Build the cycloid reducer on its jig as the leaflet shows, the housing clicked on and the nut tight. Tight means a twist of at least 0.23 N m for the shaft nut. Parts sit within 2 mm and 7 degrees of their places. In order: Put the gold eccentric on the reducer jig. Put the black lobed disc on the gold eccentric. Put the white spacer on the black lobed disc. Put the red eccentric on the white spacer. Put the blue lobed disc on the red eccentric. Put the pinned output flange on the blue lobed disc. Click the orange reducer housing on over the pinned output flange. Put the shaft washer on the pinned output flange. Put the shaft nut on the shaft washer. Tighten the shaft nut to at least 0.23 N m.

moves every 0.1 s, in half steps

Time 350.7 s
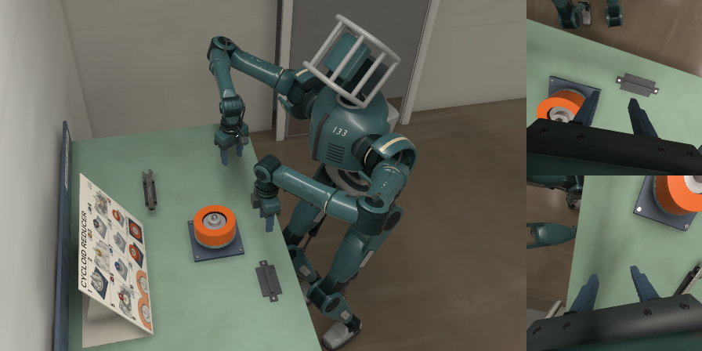C543 R485813603500600500427501431054e473753677 L513809529500600500529500404050e578756490

done
